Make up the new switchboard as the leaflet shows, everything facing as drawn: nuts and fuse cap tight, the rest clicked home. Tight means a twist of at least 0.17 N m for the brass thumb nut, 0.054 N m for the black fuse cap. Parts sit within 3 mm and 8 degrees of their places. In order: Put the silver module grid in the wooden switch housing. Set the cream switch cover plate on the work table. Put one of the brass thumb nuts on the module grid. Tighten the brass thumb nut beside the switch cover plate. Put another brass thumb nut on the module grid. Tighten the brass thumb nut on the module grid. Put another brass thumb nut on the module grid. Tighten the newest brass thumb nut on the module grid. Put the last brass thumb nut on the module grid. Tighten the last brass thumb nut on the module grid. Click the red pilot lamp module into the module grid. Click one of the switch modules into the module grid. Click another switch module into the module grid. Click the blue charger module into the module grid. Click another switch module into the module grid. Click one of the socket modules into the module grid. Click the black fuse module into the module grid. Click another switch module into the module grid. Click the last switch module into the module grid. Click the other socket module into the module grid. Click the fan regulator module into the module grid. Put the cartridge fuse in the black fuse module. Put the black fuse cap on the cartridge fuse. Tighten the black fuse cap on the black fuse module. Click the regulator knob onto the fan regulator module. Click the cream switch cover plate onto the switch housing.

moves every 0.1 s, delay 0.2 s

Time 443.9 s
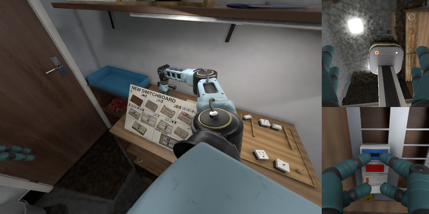C546 R509638409503600503456504410011t519487630i519514632m481514609r481487609e548564344 L385590268500600500559500581112t519566631i519434631m481434631r481566631e401528193 E446546

hold
Ri500500499
hold
hold
B499500500
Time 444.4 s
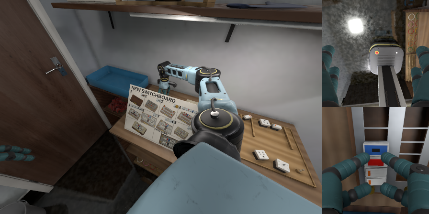C546 R509633409502600504456504410014t519485631i519515632m481514609r481487609e550563344 L385590268500600500559500581112t519566631i519434631m481434631r481566631e401528193 E446546

B492498500
B478495500
B463491501
B451489500
B444487500
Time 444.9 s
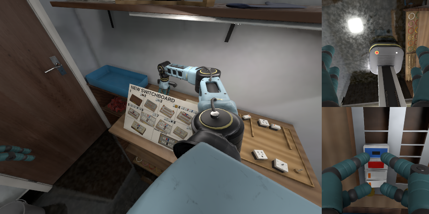C547 R510634408503600503456504410014t519485631i519515631m481514609r481487609e555562342 L386590267501600500559500581112t519566631i519434631m481434631r481566631e405528190 E446546

B442487500
B445487501
B453490500
R497500500 B466492500
B482496500
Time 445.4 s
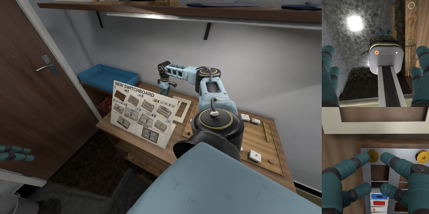C546 R509633409502600504456504410014t519485631i519515631m481514609r481487609e551563343 L385589268500600500559500581112t519566631i519434631m481434631r481566631e402528192 E446546

hold
hold
hold
hold
hold
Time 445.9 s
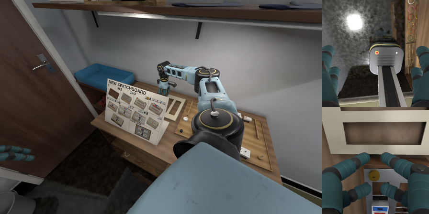C546 R509634409502600504456504410014t519485631i519515631m481514609r481487609e550563344 L385590268500600500558500581112t519566631i519434631m481434631r481566631e401528192 E446546

hold
hold
hold
R509499495500494500500
R522498491500486500500
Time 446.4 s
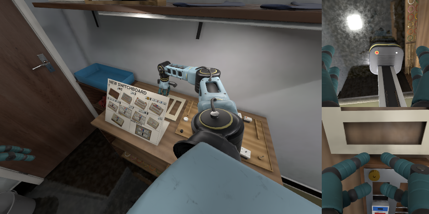C546 R509633409502600504456504410014t519485631i519515631m481514609r481487609e549563344 L385589268500600500559500581112t519566631i519434631m481434631r481566631e400528193 E446546

R540497486500476500500
R553497481499468500500
R565497477499460500500 L501499498
R574498474498454500500
R581497472498450500500
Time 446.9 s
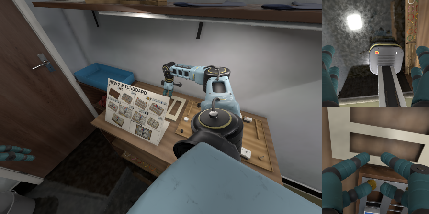C546 R518633406501600504475505403014t519485631i519515631m481514609r481487609e559560341 L385590268500600500559500581112t519566631i519434631m481434631r481566631e401528192 E446546

R585497472498449500500
R587496472498448500500e539478466
R587497472498448499500
R588497473498448499500
R589497473499448499500
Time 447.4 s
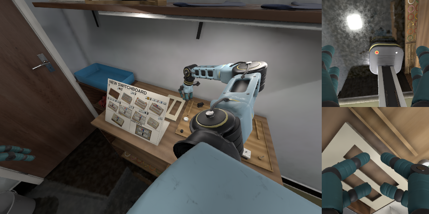C546 R549633396499600503540503408014t519485631i519515631m481514609r481487609e578549328 L385589268500600500559500581112t519566631i519434631m481434631r481566631e400528193 E446546

R590497474499448499500e522494470
R590497475499448499500e519500473
R590497476499449499500e516507477
R589498478499450498500
R580502480500454499500
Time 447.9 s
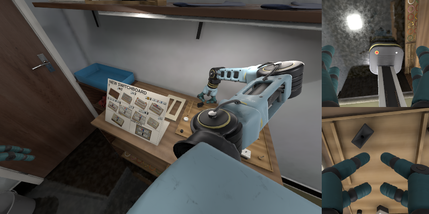C546 R584632386499600501590502457014t519485631i519515631m481514609r481487609e589545315 L385589268500600500559500581112t519566631i519434631m481434631r481566631e400528193 E446546

R568507483500460499500
R546514489500473499500
R525519494
R510516497500494498500
hold
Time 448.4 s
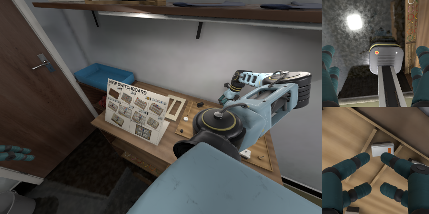C546 R614633379499600500599501514014t519485631i519515631m481514609r481487609e592550311 L385589268500600500559500581112t519566631i519434631m481434631r481566631e400528193 E446546

hold
hold
hold
R500499499t500483500i500509500
hold
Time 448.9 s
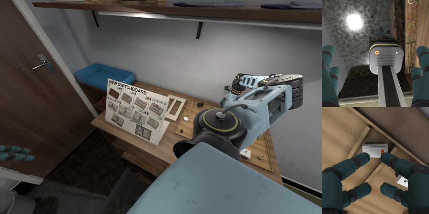C546 R617638378500600500598500519014t519485631i519515631m481514609r481487609e591552312 L385589268500600500559500581112t519566631i519434631m481434631r481566631e400528193 E446546

Rt500484500i500510500
Ri500510500
Ri500511500
Ri500509500
hold
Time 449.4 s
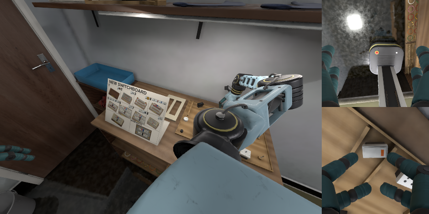C546 R617638378501600500598499519043t519467631i519527631m481514609r481487609e591552312 L385589268500600500559500581112t519566631i519434631m481434631r481566631e400528193 E446546

hold
hold
R500508497
R501517495501499501500
R501522495
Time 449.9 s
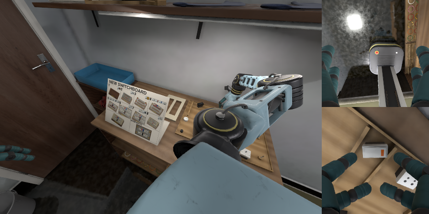C546 R617638378501600500598499519051t519467631i519534631m481514609r481487609e591552312 L385589268500600500559500581112t519566631i519434631m481434631r481566631e400528193 E446546

R501520496
R500516497
R500511498
R500506499
hold
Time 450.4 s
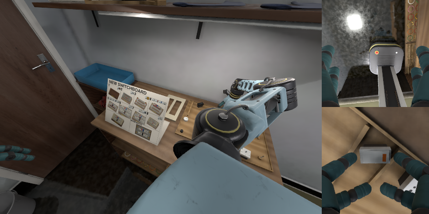C546 R617645377500600500598500520051t519467631i519534631m481514609r481487609e591556313 L385589268500600500559500581112t519566631i519434631m481434631r481566631e400528193 E446546

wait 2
Rt500505500i500495500
hold
Ri500495500
hold
Ri500497500
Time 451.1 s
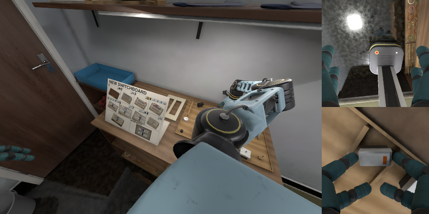C546 R617646377500600501598500520045t519470631i519531631m481514609r481487609e591557314 L385589268500600500559500581112t519566631i519434631m481434631r481566631e400528193 E446546

Rt499502500i500496499
Rt499503500i500495499
Rt499504500i500494499
Rt499505500i500493499
Rt500505499
hold
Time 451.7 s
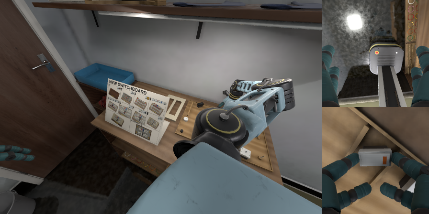C546 R617646377500600501598500520041t518471631i519529631m481514609r481487609e590557314 L385589268500600500559500581112t519566631i519434631m481434631r481566631e400528193 E446546

hold
R500491498
R499482499
R493474500e505488493
R486472502
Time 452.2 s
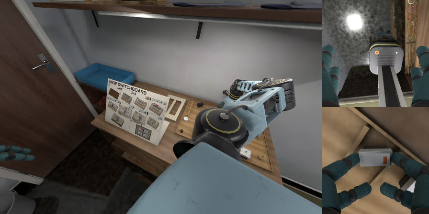C546 R617645377500600501598500520041t518472631i519529631m481514609r481487609e591556314 L385589268500600500559500581112t519566631i519434631m481434631r481566631e400528193 E446546

R480479504
R479486504
R485494503
R492497501
hold
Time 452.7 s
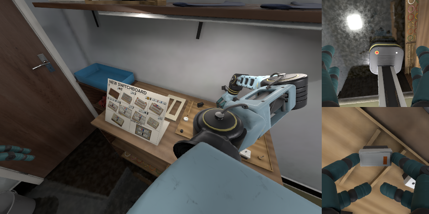C546 R611637379500600501598500520041t518472631i519529631m481514609r481487609e592551311 L385589268500600500559500581112t519566631i519434631m481434631r481566631e400528193 E446546

hold
hold
R500492499
R500487499
R500487499
hold
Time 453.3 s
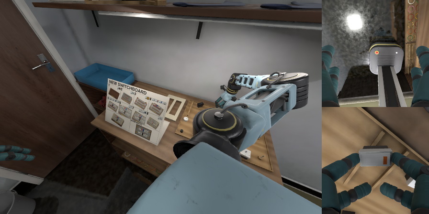C546 R610637379500600501598500520041t518472631i519529631m481514609r481487609e592550311 L385589268500600500559500581112t519566631i519434631m481434631r481566631e400528193 E446546

hold
hold
hold
B503501500
B513503500
B527506500
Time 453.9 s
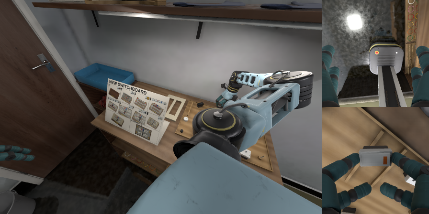C546 R610634379500600501598500520041t518472631i519529631m481514609r481487609e592549310 L385589268500600500559500581112t519566631i519434631m481434631r481566631e400528193 E446546

B539509501
B548511501
B552512501
B551512501
B544511501
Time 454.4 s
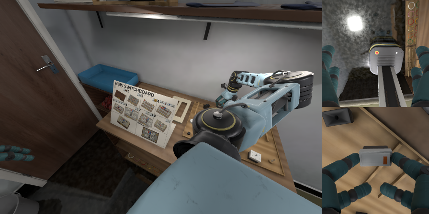C546 R609634380500600501598500520041t518472631i519529631m481514609r481487609e592549311 L384589268500600500558500581112t519566631i519434631m481434631r481566631e399528193 E446546

R503499497500500500500 B534508501
B521505501
hold
hold
hold
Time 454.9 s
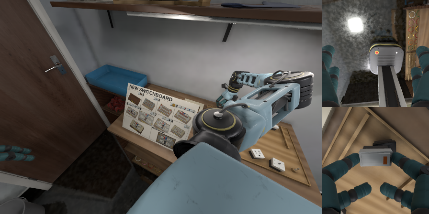C546 R611633379500600500598500520041t518472631i519529631m481514609r481487609e594549309 L386590267500600500559500581112t519566631i519434631m481434631r481566631e402528192 E446546

hold
hold
hold
hold
hold
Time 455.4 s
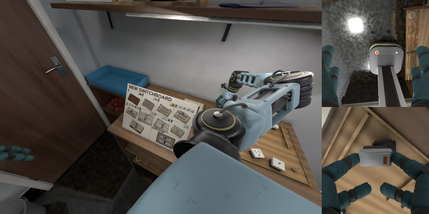C546 R609634379500600500598500520041t518472631i519529631m481514609r481487609e592549310 L385589268500600500558500581112t519566631i519434631m481434631r481566631e400528193 E446546

R498490499500499500500
R492482501500498500500
R477479505500494500500
R461482508500489500500
R445488512500484500500
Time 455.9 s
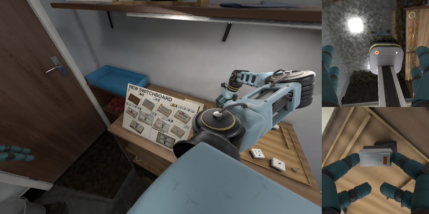C546 R609632379500600500598500521041t518472631i519529631m481514609r481487609e592548310 L385589268500600500559500581112t519566631i519434631m481434631r481566631e400528193 E446546

R434492515500481500500
R428494518500479500500e490502517
R425495519500479500500
R424495519501479501500
R424495518501479501500
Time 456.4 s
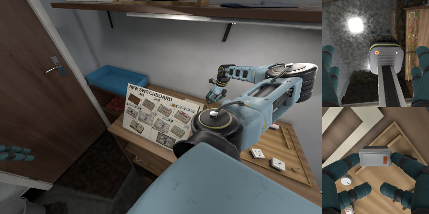C546 R589627385501600500592499540041t518472631i519529631m481514609r481487609e590544313 L385589268500600500559500581112t519566631i519434631m481434631r481566631e400528193 E446546

R424495518500479501500
R423496518500478500500
R423496519500478500500
R423496519501478500500
R424495519501479501500
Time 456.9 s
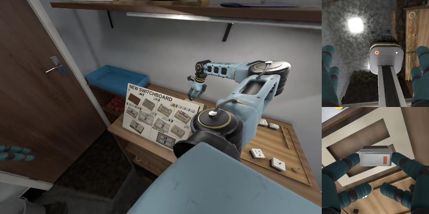C546 R558625393501600500576499565041t518472631i519529631m481514609r481487609e583547323 L385589268500600500559500581112t519566631i519434631m481434631r481566631e400528193 E446546

R425496519501479501500
R433500517501482501500
R444506513501485500500
R463513508501490500500
R480518504
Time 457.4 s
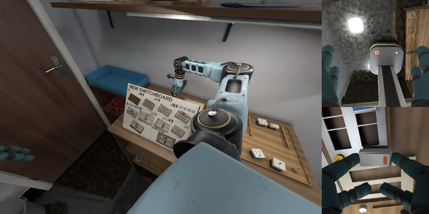C546 R529624401500600501554499584041t518472631i519529631m481514609r481487609e569555336 L385589268500600500559500581112t519566631i519434631m481434631r481566631e400528192 E446546

R493515501
hold
hold
hold
hold
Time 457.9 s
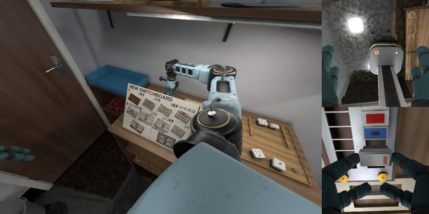C546 R519629403500600501547499588041t518472631i519529631m481514609r481487609e561559340 L385589268500600500559500581112t519566631i519434631m481434631r481566631e401528192 E446546

R499505499
R498511500500499500500
R498515500
R499513500
R500509499500500500500
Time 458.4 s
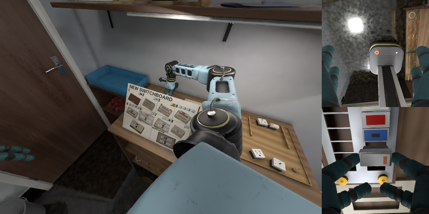C546 R519632404500600501546499589041t518472631i519529631m481514609r481487609e561559340 L385589268500600500559500581112t519566631i519434631m481434631r481566631e400528192 E446546

hold
hold
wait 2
R500501499500500499500
R500503499500500498500
R500505499
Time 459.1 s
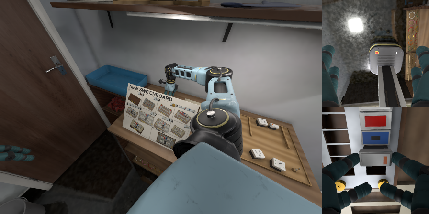C546 R519635404500600501546499589041t518472631i519529631m481514609r481487609e559561341 L385589268500600500559500581112t519566631i519434631m481434631r481566631e401528192 E446546

R500506499500500498500
R500507499
R500507498
R501507498
R501506498
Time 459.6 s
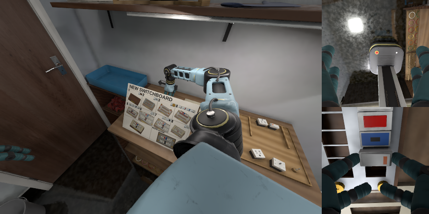C546 R519637404503600500546498589041t518472631i519529631m481514609r481487609e558562341 L385589268500600500559500581112t519566631i519434631m481434631r481566631e401528192 E446546

R501505499
hold
Rt501499500i500499500
R500501499i500498500
Rt502499500
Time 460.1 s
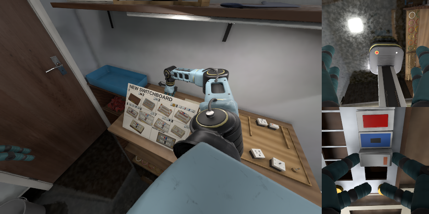C546 R519639404503600501546498589041t518472631i519529631m481514609r481487609e557563342 L385589268500600500559500581112t519566631i519434631m481434631r481566631e401528193 E446546

Ri500496499
Rt501495500i500503500
Rt500492500i500506500
Rt498493500i500509500
Rt499499500i500505500
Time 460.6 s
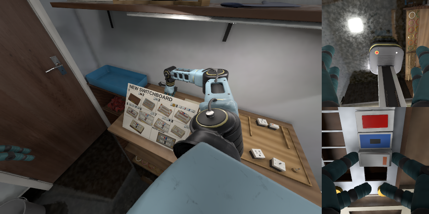C546 R519640404503600501546498589043t520470631i519529631m481514609r481487609e557563342 L385589268500600500559500581112t519566631i519434631m481434631r481566631e400528192 E446546

Rt499503500i500501500
Ri500497500
hold
hold
hold
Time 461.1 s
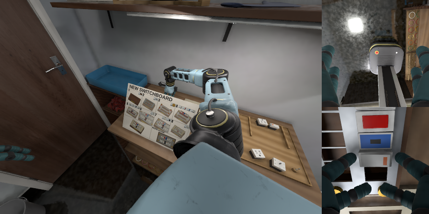C546 R519640404503600501546498589051t519467631i519534631m481514609r481487609e557563342 L385589268500600500559500581112t519566631i519434631m481434631r481566631e401528192 E446546

hold
R500490498
R500483498501500500500
R501481498505500499500
R502487498508499498500
R502493497507499498500
R501497498505499499500
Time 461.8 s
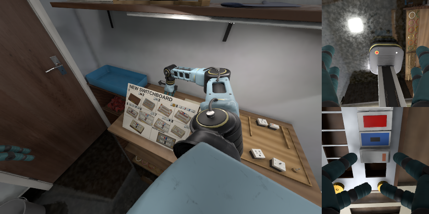C546 R519636404503600503546496589050t519467631i519533631m481514609r481487609e560560341 L385589268500600500559500581112t519566631i519434631m481434631r481566631e401528192 E446546

hold
hold
hold
hold
Rt500516500i500490500
Ri500491501
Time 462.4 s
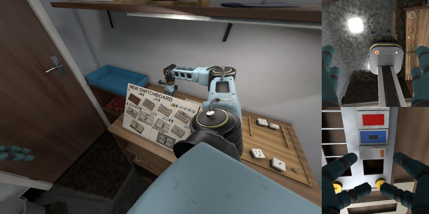C546 R519635404505600509545490589050t519467631i519533631m481514609r481487609e562560340 L385589268500600500559500581112t519566631i519434631m481434631r481566631e401528192 E446546

Rt500515500i500491501
Ri500490500
Rt500503500i500490499
hold
hold
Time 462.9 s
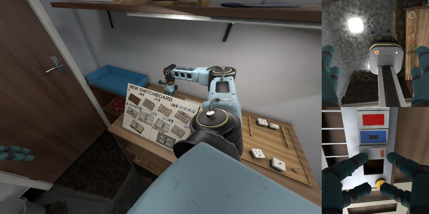C546 R519635404505600509545490589024t519483631i519523632m481514609r481487609e562560340 L385589268500600500559500581112t519566631i519434631m481434631r481566631e401528192 E446546

hold
hold
R500502498
R501506498
R501508499
R501507499
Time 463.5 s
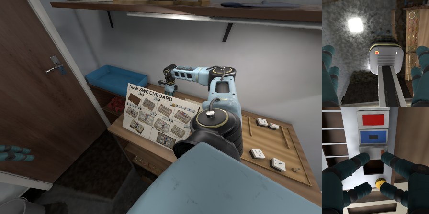C546 R519635404505600509545490589015t519484631i519516631m481514609r481487609e562560340 L385589268500600500559500581112t519566631i519434631m481434631r481566631e401528192 E446546

R500507499
R500508499
R500510500i500499501
R501510500
R500509500501500498500i500499502
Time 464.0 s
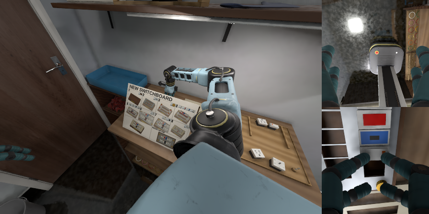C546 R519637404504599509545490589014t518485631i519516631m481514609r481487609e561560341 L385589268500600500559500581112t519566631i519434631m481434631r481566631e401528193 E446546

R500506499503500498500t501499501
R500506499503500498500t500499501i500500499
Rt501498501
R501506500496500501500
R502506501492500503500t501495502
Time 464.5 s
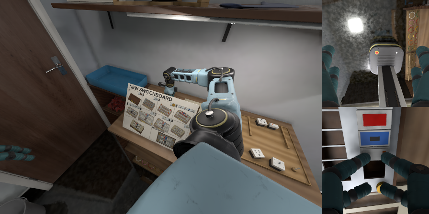C546 R519638405505599512545487588014t518486631i519516632m481514609r481487609e561561341 L385589268500600500559500581112t519566631i519434631m481434631r481566631e400528194 E446546

Rt501493503
R501505501495500501500t501491504i500500501
Rt501489504i500502502
Rt502488504i500501502
Ri500502502
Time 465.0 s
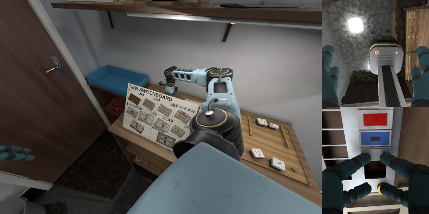C546 R519638405502600506545494589012t519486631i519514630m481514609r481487609e560561341 L385589268500600500559500581112t519566631i519434631m481434631r481566631e400528194 E446546

Rt501488503i500504503
Rt501488502i500506503
hold
R500503499t499503498i500503500
R500495499i500505500
R500488500t499509498i500506500
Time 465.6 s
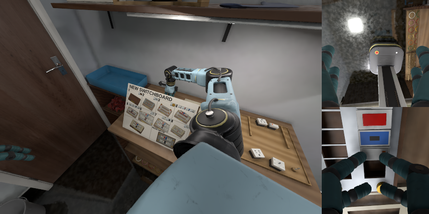C546 R519638405502600505545494589021t520477633i519513631m481514609r481487609e559561342 L385589268500600500559500581112t519566631i519434631m481434631r481566631e400528194 E446546

R500481499i500507500
R501480498i500501500
Ri500497500
hold
hold
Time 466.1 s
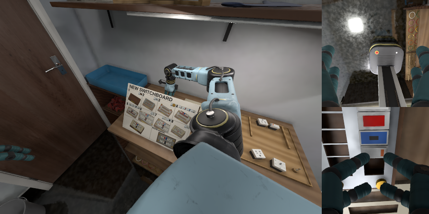C546 R519634404503600505545495589019t519485631i519520631m481514609r481487609e561560340 L385589268500600500559500581112t519566631i519434631m481434631r481566631e401528192 E446546

hold
R500499499
B499500500
B493499500
B482496500
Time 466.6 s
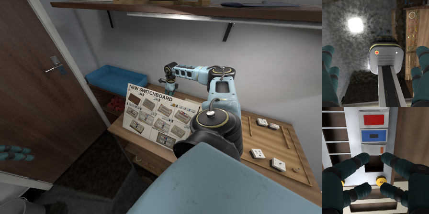C546 R519633404503600505545495589015t519485631i519516631m481514609r481487609e561560340 L385589268500600500559500581112t519566631i519434631m481434631r481566631e401528192 E446546

B468494500
B456491500
B446490499
B440488499
B436488500
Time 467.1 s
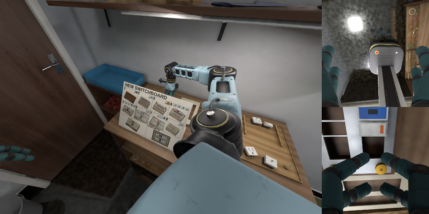C547 R521633403503600504545495589015t519485631i519516631m481514609r481487609e563559339 L386589267500600500559500581112t519566631i519434631m481434631r481566631e402528191 E446546

B436487500
B439488500
B445489499
B453491500
B464493500
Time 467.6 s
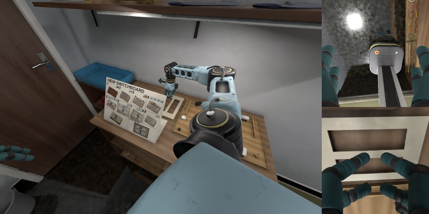C546 R519632404503600505545495589015t519485631i519516631m481514609r481487609e561560340 L385589268500600500559500581112t519566631i519434631m481434631r481566631e400528193 E446546

B478496500
B491498500
hold
hold
hold
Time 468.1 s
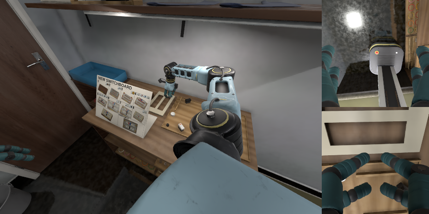C546 R518632404502600505545495589015t519485631i519516631m481514609r481487609e559560341 L384589268500600500558500581112t519566631i519434631m481434631r481566631e399528193 E446546

hold
hold
hold
hold
R501499499500501500500
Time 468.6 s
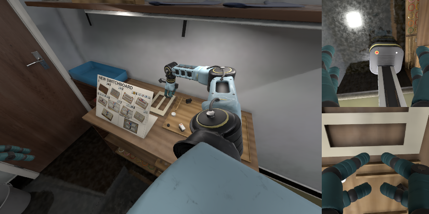C546 R519632404503600505545495589015t519485631i519516631m481514609r481487609e561560340 L385589268500600500559500581112t519566631i519434631m481434631r481566631e400528193 E446546

R507499496500506500500
R515498493500513500500
R525498489500522500500
R534498486500530500500
R542498483500538501500
